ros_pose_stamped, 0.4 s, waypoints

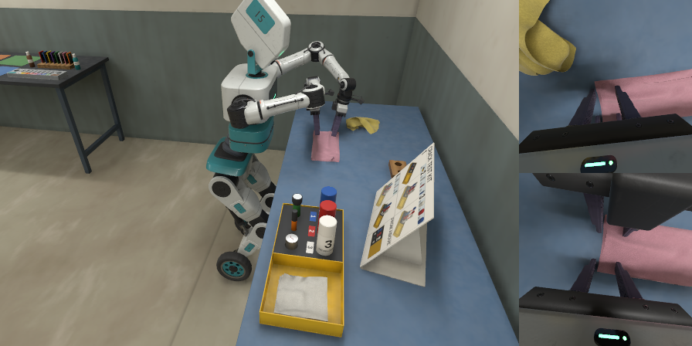R 353 162 15, 16 1 -99, 6 -100 0, 46. L 440 163 16, -15 -1 -99, 6 -100 0, 46. Base. Camera 414 -1517 888, -18 80 -57, 98 21 -1
right_pose: {position: {x: 0.3533, y: 0.1621, z: 0.0151}, orientation: {x: -0.997, y: -0.028, z: -0.079, w: 0.002}}
right_gripper: {position: 0.0462}
left_pose: {position: {x: 0.4395, y: 0.1627, z: 0.0157}, orientation: {x: 0.997, y: 0.030, z: -0.076, w: 0.002}}
left_gripper: {position: 0.0464}
base: {forward: 0.0000, left: 0.0000, turn_left: 0.000}

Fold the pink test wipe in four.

right_pose: {position: {x: 0.3535, y: 0.1623, z: 0.0120}, orientation: {x: -0.996, y: -0.032, z: -0.079, w: 0.001}}
right_gripper: {position: 0.0310}
left_pose: {position: {x: 0.4389, y: 0.1633, z: 0.0126}, orientation: {x: 0.996, y: 0.030, z: -0.079, w: -0.001}}
left_gripper: {position: 0.0304}
